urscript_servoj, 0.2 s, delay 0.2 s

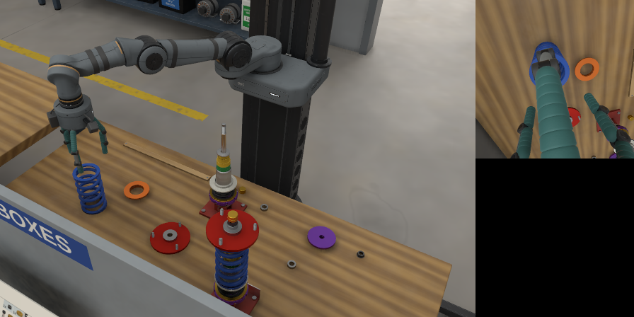R joints 12 15 70 25 -33 104 0, 671 -271 209, -1 0 -100, -87 -50 1, 103. Torso joints 766. Base. Camera 1411 664 1159, -67 -37 -65, -50 87 2
servoj([0.2105, 0.2677, 1.2231, 0.4291, -0.5674, 1.8087, 0.0050])
rq_move(49)
set_torso([0.766])
set_base([0.000, 0.000, 0.0000])

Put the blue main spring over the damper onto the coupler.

servoj([0.2498, 0.2237, 1.2421, 0.3948, -0.5631, 1.8127, 0.0055])
